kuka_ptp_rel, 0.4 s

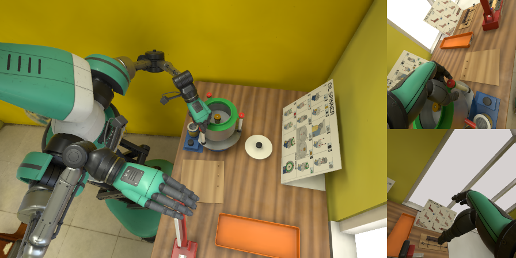R joints 133 63 -80 123 -113 93 -116, 454 -218 571, 49 -9 -87, 85 -15 50, 96, tips 15 -12 123, 21 106 124, 4 106 125, -13 107 122, -28 104 102. L joints 30 55 -19 132 66 -81 7, 411 162 230, 1 0 -100, -74 68 0, 20, tips 14 -26 124, 13 -77 126, 6 -43 74, -10 -40 67, -21 -39 60. Torso joints 288. Base. Camera 574 -343 1129, -18 47 -86, 97 22 -8

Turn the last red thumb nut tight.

R: PTP_REL {A1 -0.15, A2 -0.29, A3 -0.17, A4 -0.30, A5 -0.19, A6 -0.13, A7 0.01}
L: PTP_REL {A1 3.89, A2 -2.96, A3 -3.08, A4 -3.93, A5 -1.17, A6 -0.94, A7 -1.15}
L: GRIP(14.1)
L: SET_index({index_x 0.0, index_y 0.1, index_z 0.1})
SET_base({forward -0.4, left -0.2, turn_left -0.02})
